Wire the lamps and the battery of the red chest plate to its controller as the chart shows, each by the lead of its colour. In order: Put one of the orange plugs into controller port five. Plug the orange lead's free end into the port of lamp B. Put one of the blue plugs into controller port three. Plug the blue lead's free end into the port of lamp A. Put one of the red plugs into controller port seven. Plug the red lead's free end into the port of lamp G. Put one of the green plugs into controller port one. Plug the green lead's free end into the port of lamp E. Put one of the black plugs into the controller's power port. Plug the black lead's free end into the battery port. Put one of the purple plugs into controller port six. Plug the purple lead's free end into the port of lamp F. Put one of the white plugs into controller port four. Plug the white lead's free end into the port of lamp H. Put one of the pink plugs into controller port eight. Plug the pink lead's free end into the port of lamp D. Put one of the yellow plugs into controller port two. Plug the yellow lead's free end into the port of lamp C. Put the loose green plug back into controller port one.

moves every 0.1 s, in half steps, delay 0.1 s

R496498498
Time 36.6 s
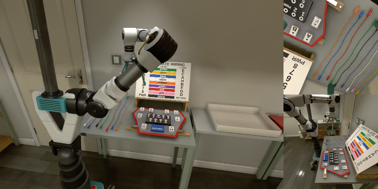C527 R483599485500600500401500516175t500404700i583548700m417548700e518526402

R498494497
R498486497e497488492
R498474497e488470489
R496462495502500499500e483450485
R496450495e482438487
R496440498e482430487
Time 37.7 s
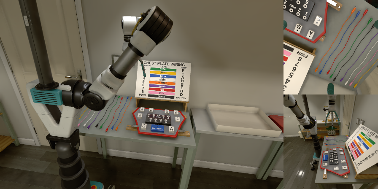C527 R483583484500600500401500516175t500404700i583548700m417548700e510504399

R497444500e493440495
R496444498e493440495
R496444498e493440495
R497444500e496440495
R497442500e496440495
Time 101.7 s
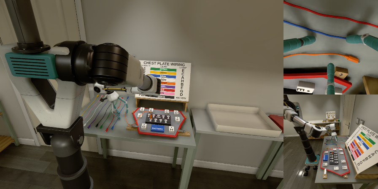C527 R464669496534594507528482594067t500460699i535520699m466520700e512585439

hold
hold
hold
R499498498
hold
hold
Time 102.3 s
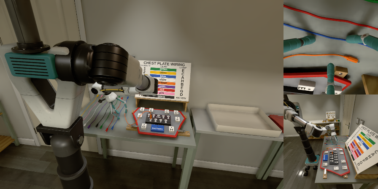C527 R463669496537592508527481594067t500460699i535520699m466520700e510585440

R502488499
R504474499
R507454499
R510440500
R511430501500500500500e526468507
R511428504
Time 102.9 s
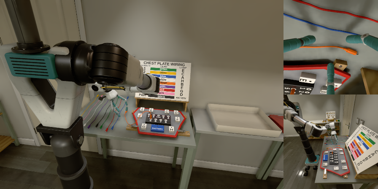C527 R465661496537593508527481594067t500460699i535520699m466520700e513582440

R511436504
R508450501500500500500
R504466499
hold
hold
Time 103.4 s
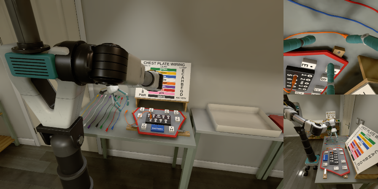C527 R466652497537593508527481594067t500460699i535520699m466520700e516578441

R499496498
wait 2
R501502504504510505500t500505500i496497500m505497500
R506508511507524512500
R512516521513544523500t500505500i496498500
R517524528515562532500t500505500i495498500m504498500
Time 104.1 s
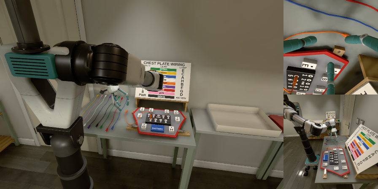C527 R467653498534594508534480592058t500464699i531518700m470517700e518579439

R520528535516576536500t500501500i498499500e529526466
R524532537513584538500t500501500i498499500e527528466
R524530540510586538500t500501500i498499500m502499500e522526467
R523530538509582537500t500502500e518528468
R519526531505570532500i499499500m499500500e513522474
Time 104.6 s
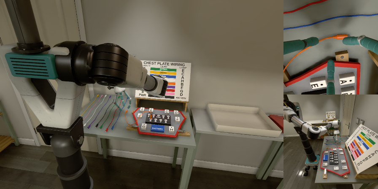C527 R470659505513599504579487560050t500468699i528516700m474515700e522585433

R516520523503554523500m499500500
R508512514501534514500
hold
R498500501
hold
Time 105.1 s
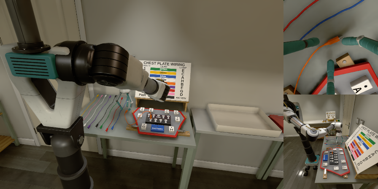C527 R472663509501600503594498533050t500469699i527515700m473515700e523587431

hold
Rt500501500i502502500m501500500
R498498497500500500500
Ri503502500
Ri503501500
Rt500501500i503501500
Ri503501500
Ri503502500
hold
Rt500501500i502502500
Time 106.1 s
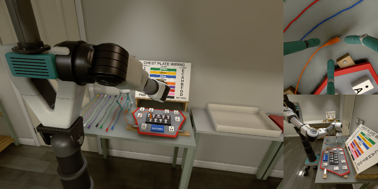C527 R472663509501600503595498533053t500471699i534520699m474515700e523587431

R497496500i502501500
Ri503501500
Rt500501500i503501500
hold
Ri502502500
R498500497t500503501i502502500m503498501
R497510492500504500500
R494520487500508500500t500503501m503498501
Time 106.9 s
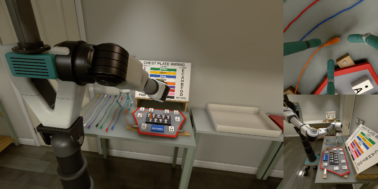C527 R472663509501600503595498533053t500474700i538522699m475514700e523587431

R492528481500512500500t500503501m504498501
R491530479500514500500t500503501m504498501
R491528482500512500500t500504500m505497500
R493524488t500505500m505497500
R495516494502504499500t500506499m506497499
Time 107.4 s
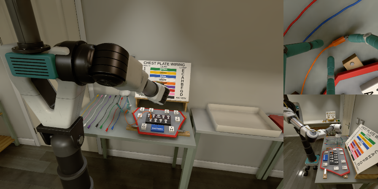C527 R471669506501600503597499525046t500479701i538523699m481511701e522591428

R496512495t500505500m506497499
Rt500506499m506497499
Rt500505499i500499500m505497499
R499500498t500506499m505497499
Rt500505499i500498500m505497499
